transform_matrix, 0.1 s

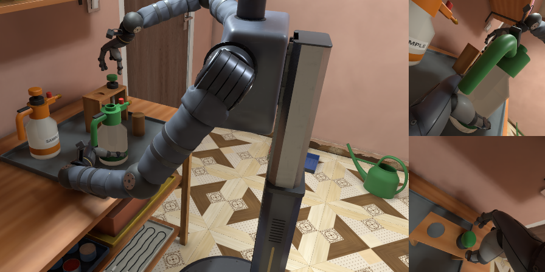R 596 -329 1056, 0 0 -100, 95 -31 0, 63, tips 15 8 125, 24 86 126, 7 86 125, -10 40 66, -21 39 60. L 470 -60 877, -62 -76 -21, -75 65 -15, 95, tips 15 3 125, 21 -112 119, 4 -102 127, -13 -103 123, -28 -105 101. Base. Camera -32 962 1558, 16 -86 -49, -97 -21 6
right matrix: 0.312 0.950 0.000 0.596 0.950 -0.312 0.002 -0.329 0.002 -0.001 -1.000 1.056; gripper: 0.063; thumb: 0.015 0.008 0.125; index: 0.024 0.086 0.126; middle: 0.007 0.086 0.125; ring: -0.010 0.040 0.066; little: -0.021 0.039 0.060
left matrix: -0.244 -0.747 -0.619 0.470 -0.063 0.649 -0.758 -0.060 0.968 -0.146 -0.206 0.877; gripper: 0.095; thumb: 0.015 0.003 0.125; index: 0.021 -0.112 0.119; middle: 0.004 -0.102 0.127; ring: -0.013 -0.103 0.123; little: -0.028 -0.105 0.101
base: 0.000 0.000 0.000

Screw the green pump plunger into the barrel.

right matrix: 0.311 0.950 -0.002 0.597 0.950 -0.311 -0.001 -0.328 -0.002 -0.001 -1.000 1.040; gripper: 0.055; thumb: 0.015 0.012 0.125; index: 0.023 0.082 0.126; middle: 0.007 0.082 0.125; ring: -0.010 0.040 0.065
left matrix: -0.247 -0.746 -0.618 0.471 -0.066 0.649 -0.758 -0.060 0.967 -0.146 -0.209 0.877; gripper: 0.080; thumb: 0.014 -0.030 0.126; index: 0.021 -0.104 0.122; middle: 0.004 -0.077 0.125; ring: -0.011 -0.097 0.124
